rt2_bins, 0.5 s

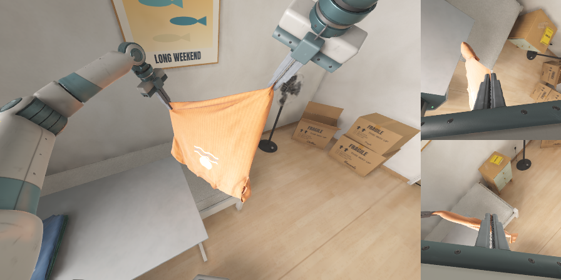R 546 -129 789, 62 11 -78, -35 -85 -39, 5. L 763 269 591, 29 -27 -92, 85 -36 38, 3. Base. Camera 142 9 919, 76 7 -65, 9 -100 0

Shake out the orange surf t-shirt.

0 116 174 122 169 154 102 249 184 120 123 157 104 87 255 128 128 128
